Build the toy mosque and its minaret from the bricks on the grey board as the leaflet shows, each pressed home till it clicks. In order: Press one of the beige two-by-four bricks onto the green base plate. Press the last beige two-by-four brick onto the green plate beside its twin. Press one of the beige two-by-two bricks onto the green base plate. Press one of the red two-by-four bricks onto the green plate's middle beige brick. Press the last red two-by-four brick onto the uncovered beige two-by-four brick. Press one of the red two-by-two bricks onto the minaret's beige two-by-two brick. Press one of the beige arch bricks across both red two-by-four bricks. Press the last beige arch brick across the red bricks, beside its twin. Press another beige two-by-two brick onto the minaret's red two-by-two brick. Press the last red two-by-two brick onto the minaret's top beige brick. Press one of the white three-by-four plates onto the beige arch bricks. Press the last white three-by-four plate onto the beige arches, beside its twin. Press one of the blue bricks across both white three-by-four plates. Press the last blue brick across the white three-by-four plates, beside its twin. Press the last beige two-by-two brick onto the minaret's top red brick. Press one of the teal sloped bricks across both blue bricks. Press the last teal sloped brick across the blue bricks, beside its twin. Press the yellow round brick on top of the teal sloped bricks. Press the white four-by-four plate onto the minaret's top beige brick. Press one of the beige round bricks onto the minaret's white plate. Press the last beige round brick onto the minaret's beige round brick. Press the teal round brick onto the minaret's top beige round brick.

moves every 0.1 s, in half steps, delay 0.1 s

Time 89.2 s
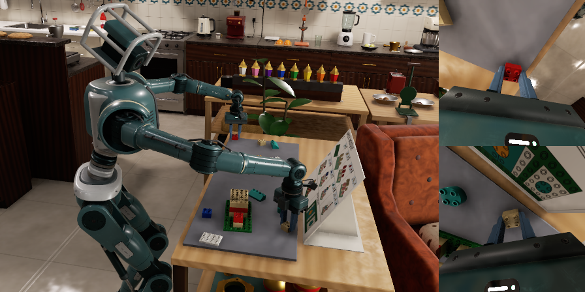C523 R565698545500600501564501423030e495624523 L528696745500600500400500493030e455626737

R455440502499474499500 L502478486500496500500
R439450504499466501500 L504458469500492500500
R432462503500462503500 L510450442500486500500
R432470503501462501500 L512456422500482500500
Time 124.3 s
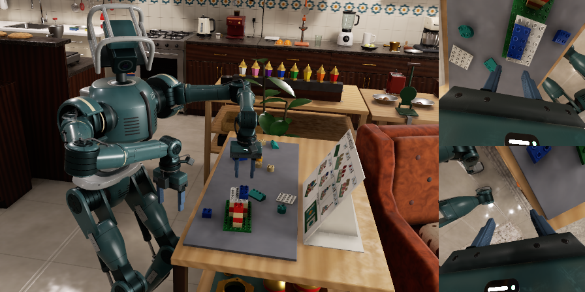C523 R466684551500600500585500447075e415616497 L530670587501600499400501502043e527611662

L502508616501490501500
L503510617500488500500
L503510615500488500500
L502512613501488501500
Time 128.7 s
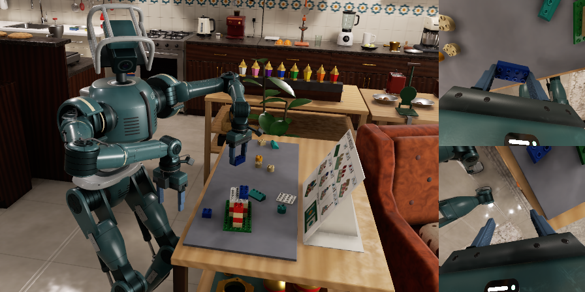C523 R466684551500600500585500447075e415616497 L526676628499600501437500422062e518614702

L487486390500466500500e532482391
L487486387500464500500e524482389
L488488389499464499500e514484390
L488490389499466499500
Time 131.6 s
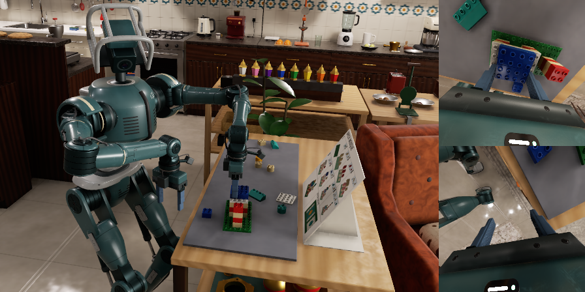C523 R465683551500600500585500447075e415616497 L522679570500600499492499400062e524614645

hold
L499522501
L500504500501498501513
L500500500
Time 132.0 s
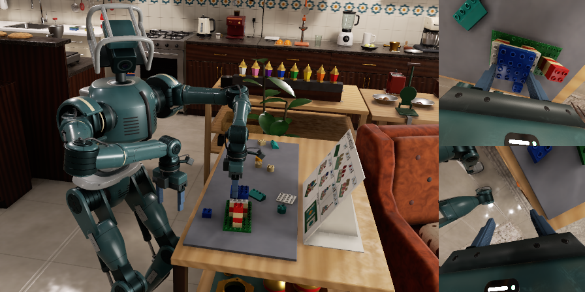C523 R465684551500600500585500447075e415616497 L522679571500600499492500400064e524614645

hold
hold
L500494500
L501466501
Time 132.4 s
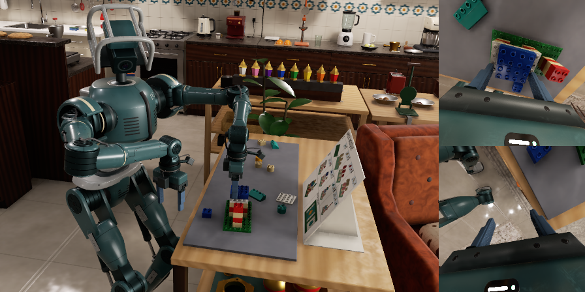C523 R466684551500600500585500447075e415616497 L521679570500600500493500400075e524614645

L503440508500502500500
L510446542500510500500
L520468578500516500471e513478580
L527484601500520500500e513488601
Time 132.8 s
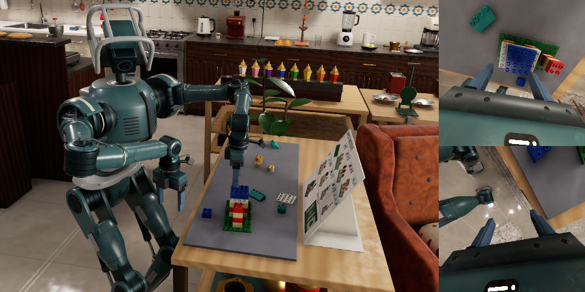C523 R465684551500600500585500447075e415616497 L523669576500600500488500401074e525610650

L527492606500522500500e507498607
L526498608500522500500e500504606
L527500606501522501500e493506605
L529502608501522501500e486510601
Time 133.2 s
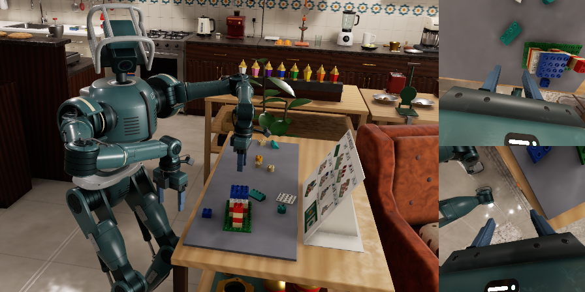C523 R466684551500600500585500447075e415616497 L529667599500600499473499404046e526609672

L528502605500520500500e479510597
L527504606500520500500e470510600
L527504606501522501500
L526506605501522501500
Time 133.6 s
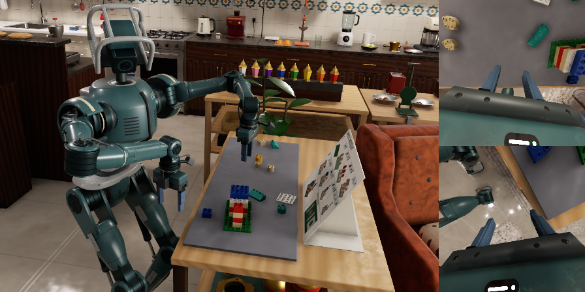C523 R466684551500600500585500447075e415616497 L535668622500600499458499409046e521611694

L527506604501522499500
L528506605501522499500
L528506605500522500500
L527508604501520501500
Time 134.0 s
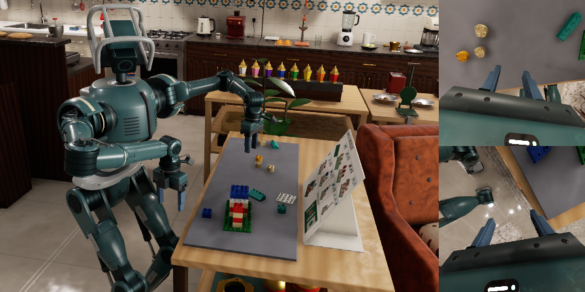C523 R466684551500600500585500447075e414616497 L541669645500600499444499417046e512615712

L527510606503520500500
L527510606501522499500
L527510606500522500500
L527512604500522500500
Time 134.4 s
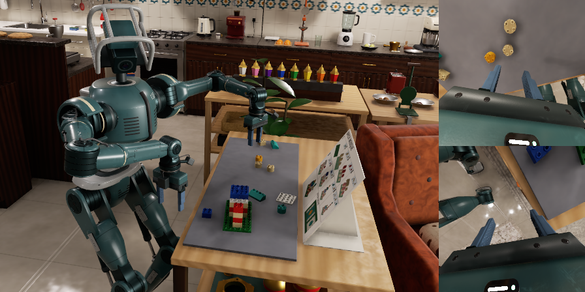C523 R466684551500600500585500447075e415616497 L546671668500600500431500427046e500619725

L528512605500522500500
L528514605501522499500
L527516604501522499500
L528518602501522501500
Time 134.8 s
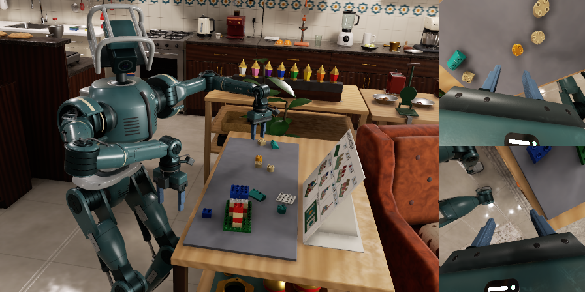C523 R466684551500600500585500447075e415616497 L552674690500600499421500439046e491621732

Re501500499 L528518605501522501500e482510511
L527522604501522499500
L527526604501520499500
L525532597500520500500
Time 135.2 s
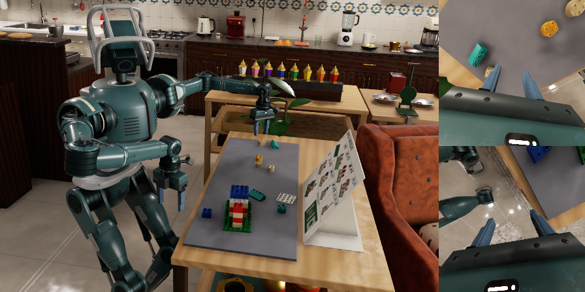C523 R466684551500600500585500447075e415616497 L558679713500600500412500452046e486623735

L523536587500518500500
L515538563501514499500
L510536539501508499500
L505524515
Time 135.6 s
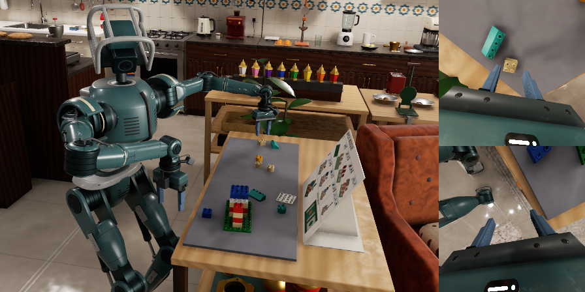C523 R466684551500600500585500447075e415616497 L562686729500600500407500462046e487622735

L502508504
hold
hold
L497520497
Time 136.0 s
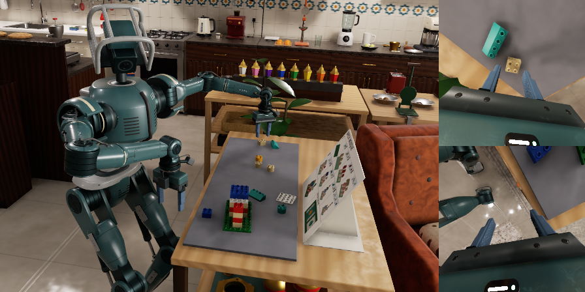C523 R466684551500600500585500447075e415616497 L562688730500600500407500463046e488622734

L496540496
L497544497
L500534500
L500518500
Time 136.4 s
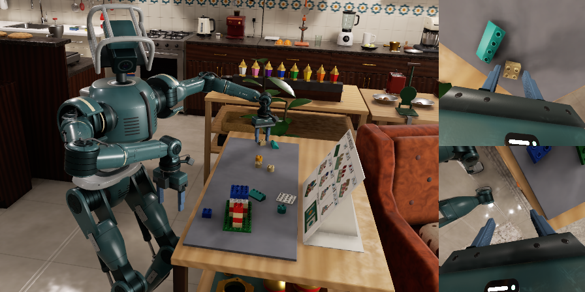C523 R466684551500600500585500447075e415616497 L562696730500600500407500463046e488622734

L500506500
hold
L500500500500500500473
hold
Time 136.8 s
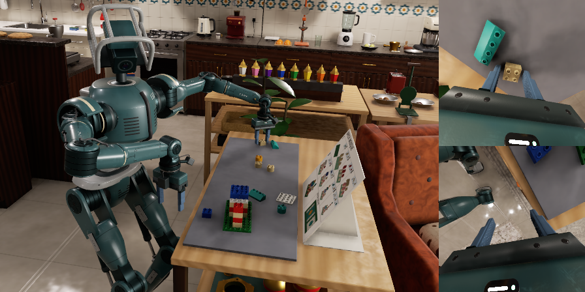C523 R466684551500600500585500447075e415616497 L562697730500600500407500463046e489622733

hold
hold
hold
hold
L498496496
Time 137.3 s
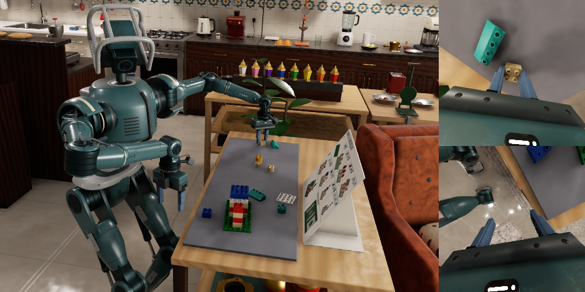C523 R466684551500600500585500447075e415616497 L562697730500600500407500463030e489622733

L495474479500498500500
L493454458500494500500
L486448430500488500500
L481454409500484500500
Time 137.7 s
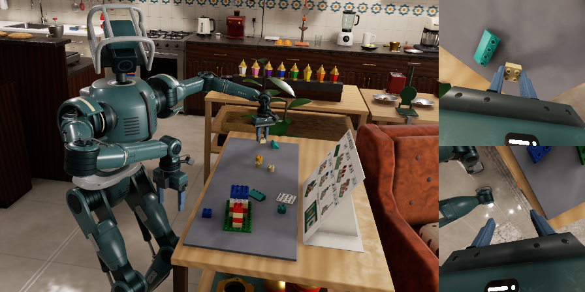C523 R466684551500600500585500447075e415616497 L561690723500600500408500460030e487622734

L479462399499482501500e501504496
L479468393499480501500e511502491
L477476395500482500500e519498488
L477478392500482500500e526494483
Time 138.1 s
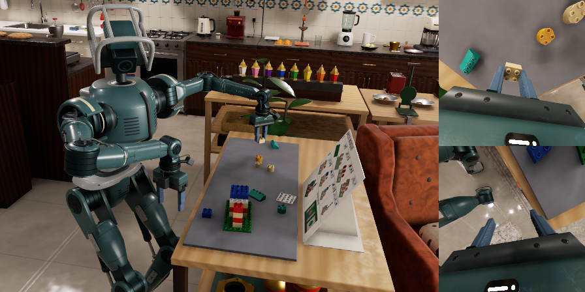C523 R466684551500600500585500447075e415616497 L556682702500600500415500448030e487623734

L476480393499480501500
L477480392499480501500
L477484392499482501500
L477486392499482501500
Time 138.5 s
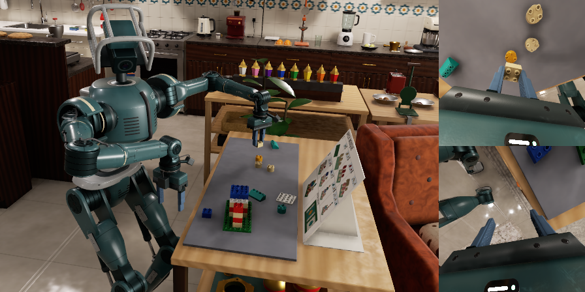C523 R466684551500600500585500447075e415616497 L551678678500600500423500437030e494621730

L477486392500480500500
L477486392500480500500
L476488393499480499500e550480446
L476488393497480500500e550478440
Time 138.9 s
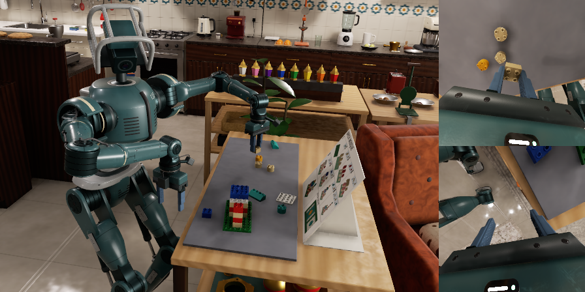C523 R466684551500600500585500447075e415616497 L546675655500600500432500426030e505618721

L479488390499480501500e552478428
L480490392500482500500e551484421
L479490393500482500500e545484419
L476492391500480500500e542486411
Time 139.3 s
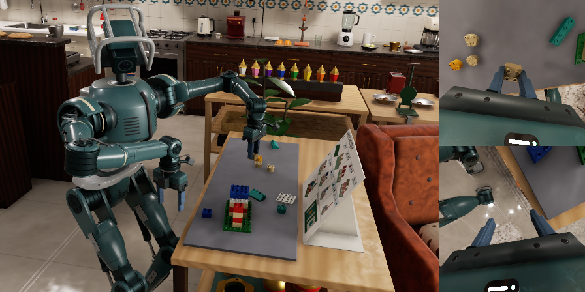C523 R466684551500600500585500447075e415616497 L541673632500600500443500418030e516614705

L477492392500480500500e534484409
L477492392499482499500
L477492392499482499500
L477494392499482501500
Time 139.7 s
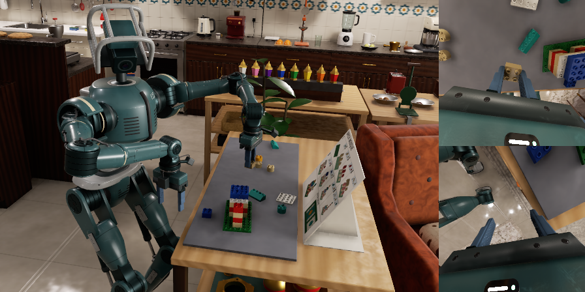C523 R466684551500600500585500447075e415616497 L536671608500600500456500410030e524611685

L477496392499480501500
L479496390500480500500
L479496390499482499500
L477498389499482499500e484494393
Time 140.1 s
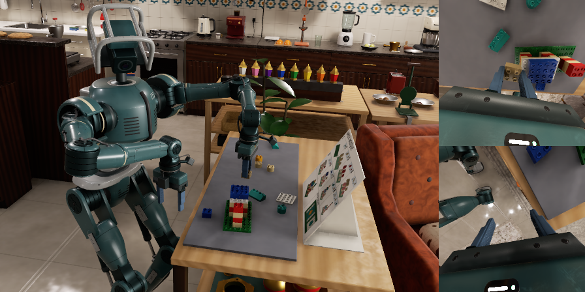C523 R466684551500600500585500447075e415616497 L532670585499600501469500405030e526610663

L479500390499480499500
L479500390499480499500
L477504395500482500500
L479506402500484500500
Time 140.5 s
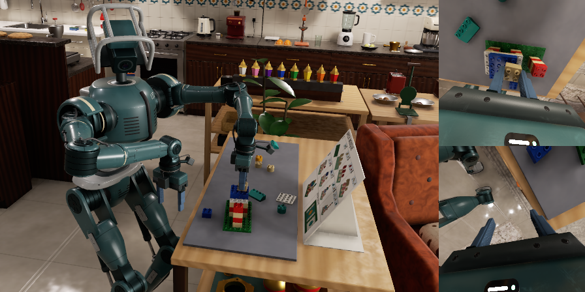C523 R466684551500600500585500447075e415616497 L527670561499600500483500401030e522610639

L484510423499488499500
L491514445499490499500
L496510472
hold
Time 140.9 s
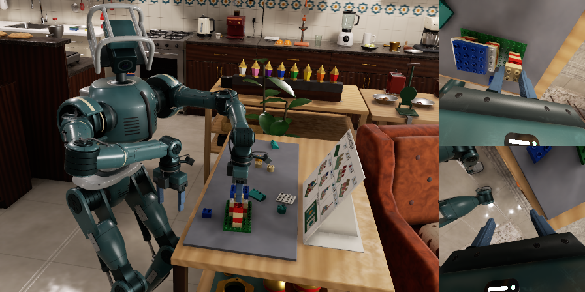C523 R466684551500600500585500447075e415616497 L523672547500600500492500400030e513613622

hold
hold
hold
hold
L503512500
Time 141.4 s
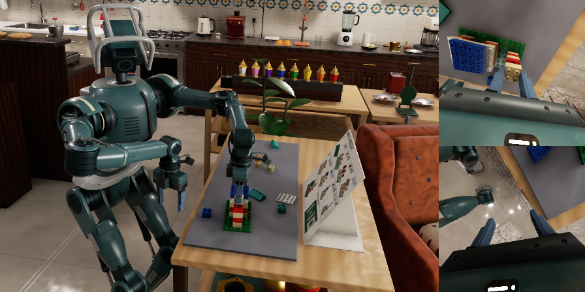C523 R466684551500600500585500447075e415616497 L523672546500600500492500400030e512613621

L503522500
L499520501
L496506504
L496504502
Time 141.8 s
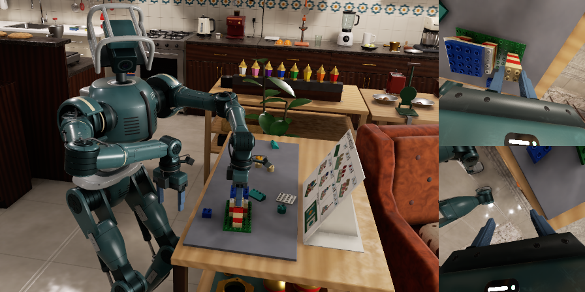C523 R466684551500600500585500447075e415616497 L523675546500600499492499400030e512615621

L498500496
L500500497
L503504500
L503518503
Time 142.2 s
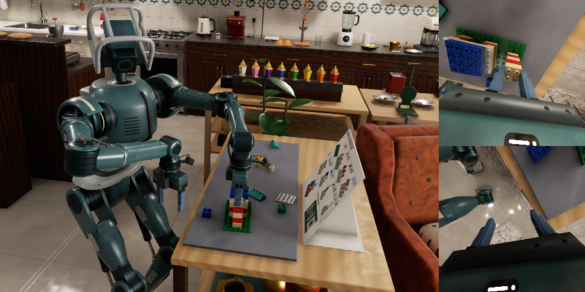C523 R466684551500600500585500447075e415616497 L523675546500600500492500400030e512615620

L501532501
L501532501
L501530501
hold
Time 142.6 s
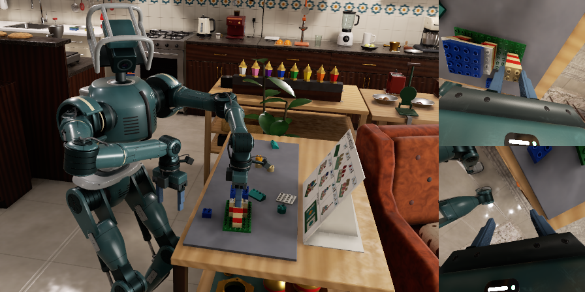C523 R465684551500600500585500447075e415616497 L523676546500600499492499400030e512615621

hold
L501516501
L500504500501500501513
L500500500
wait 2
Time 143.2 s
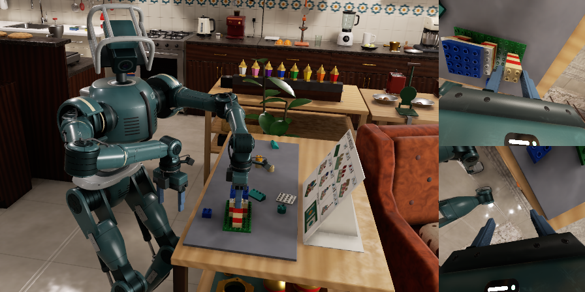C523 R466684551500600500585500447075e415616497 L523676546499600500492500400043e512615621

L500494500
L501468499
L503442506500498500500
L513442531500486500500
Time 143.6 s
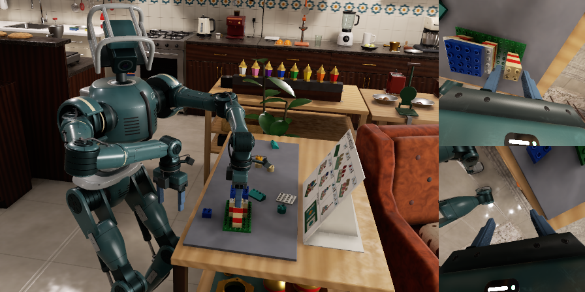C523 R466684551500600500585500447075e415616497 L523673546499600500492500400043e512614621

L525464561500472500535
L533488576500464500500
L534502581500464500500
L532512581500464500500
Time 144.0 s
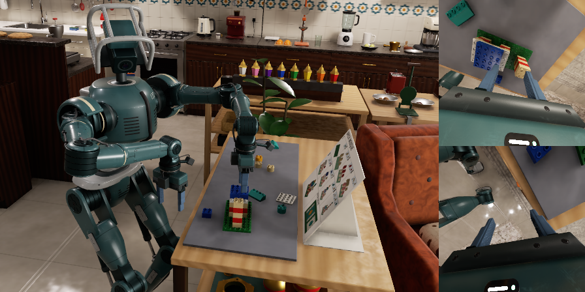C523 R466684551500600500585500447075e415616497 L528665557500600499509499400059e518608632

L532518581501462501500
L534522581501462501500
L534528581501464501500
L532536581501464499500
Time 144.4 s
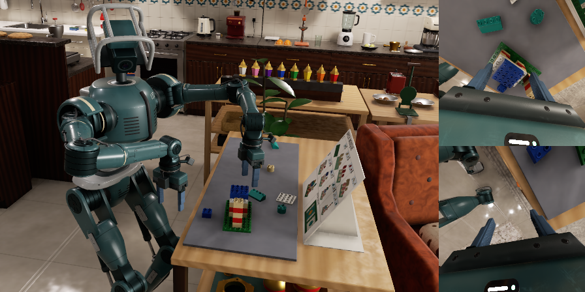C523 R466684551500600500585500447075e415616497 L535668574500600499536499407078e524609649

L532544578501464499500e510512569
L528556572501468501500e507516558
L525564561501472501500
L516560539500482500500
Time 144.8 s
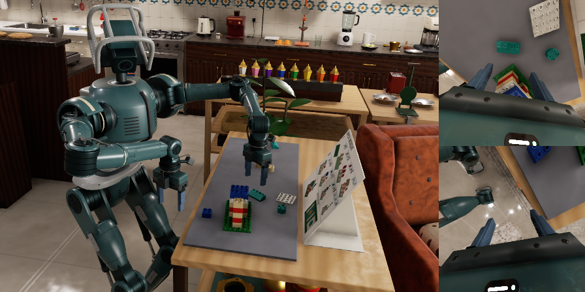C523 R466684551500600500585500447075e415616497 L542678591500600500559500419078e527611664

L506548520500490500500
L502526507
L501510501
hold
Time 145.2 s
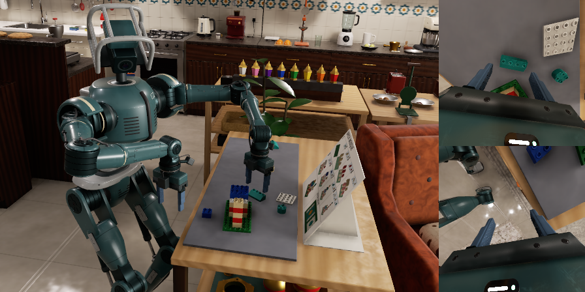C523 R466684551500600500585500447075e415616497 L544688596500600500566500425078e527616668

hold
L503512500
L506526500500498500500
L504536498
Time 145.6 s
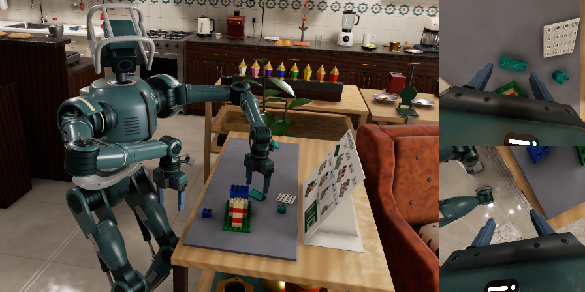C523 R466684551500600500585500447075e415616497 L544690596500600500566500425078e527616668

L501536499
L500526500
L500516500
hold
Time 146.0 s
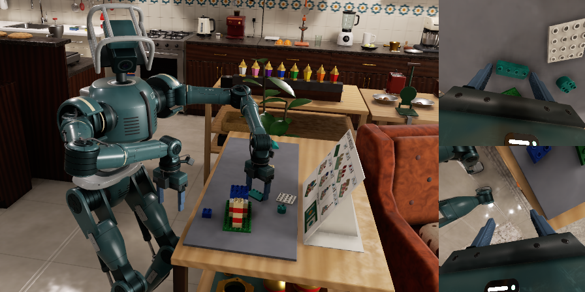C523 R466684551500600500585500447075e415616497 L545696596500600500567500425078e527620666

hold
L500498500500500500474
hold
L500500500
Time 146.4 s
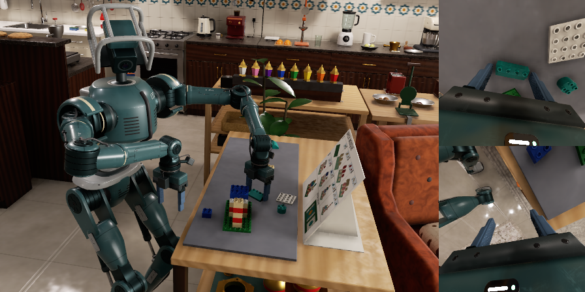C523 R466684551500600500585500447075e415616497 L545697596500600500567500425073e527620666

hold
hold
hold
L500496500
L499468499500506500500
